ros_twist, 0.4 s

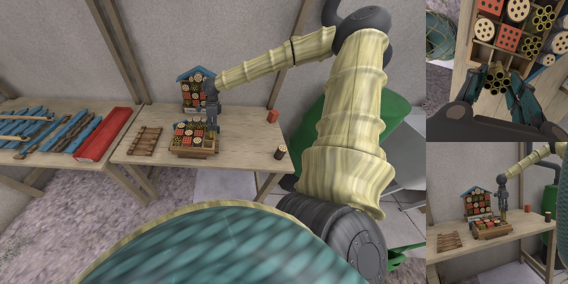R 670 -298 177, -1 -1 -100, 87 -49 0, 46. Head -26 49. Camera 120 -34 736, 58 -29 -76, -44 -90 0

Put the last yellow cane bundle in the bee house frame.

twist: {linear: {x: 0.029, y: 0.038, z: -0.016}, angular: {x: 0.02, y: -0.01, z: -0.01}}
gripper: {position: 0.040}
head: {pan: 0.00, tilt: 0.00}
